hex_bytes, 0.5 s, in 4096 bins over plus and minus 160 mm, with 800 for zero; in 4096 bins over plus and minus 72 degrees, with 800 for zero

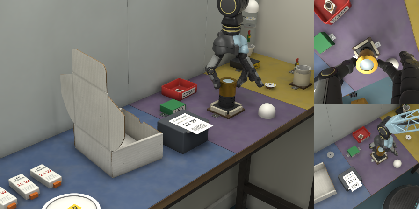R 251 710 1644, 1 100 -1, 98 -1 20, 52, tips 0 -38 175, 30 99 175, 0 37 178, -30 104 173. Camera 820, 1 44 90, 100 -1 0

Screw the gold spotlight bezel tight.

7FD7FE7718008017F791880077580380087E7B18008848038008487CB
